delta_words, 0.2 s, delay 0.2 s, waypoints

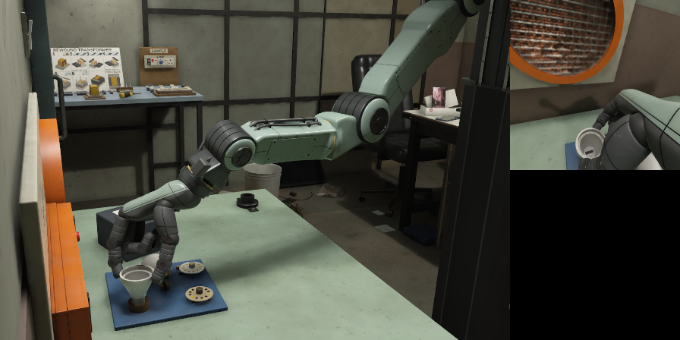R -187 413 761, -11 90 -43, -97 1 26, 31, tips 20 21 148, 21 90 150, 8 52 85, -13 48 76. Base. Camera 490, 1 29 96, 100 -2 0

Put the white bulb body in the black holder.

R up 30 tipaway 0 close 15t503535491i504465490m500500494r500501496 B500500500
